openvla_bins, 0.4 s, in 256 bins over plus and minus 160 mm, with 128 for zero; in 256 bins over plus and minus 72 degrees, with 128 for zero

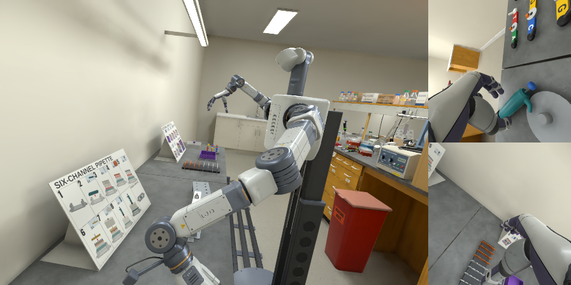R 24 -211 1424, -12 97 22, -99 -11 -4, 96, tips 15 -12 123, 21 106 124, 4 106 125, -13 107 122, -28 104 102. L -22 411 526, 21 85 48, -65 -24 72, 46, tips 15 -16 124, 23 -78 125, 6 -77 125, -10 -40 66, -21 -39 60. Base. Camera 565, 12 -97 -22

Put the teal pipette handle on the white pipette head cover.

128 128 128 128 128 128 255 128 128 128 128 128 128 128 128 128 128 128 128 128 128 128 126 148 133 128 129 128 105 129 124 128 128 132 128 128 132 128 128 128 128 128 128 128 128 128 128
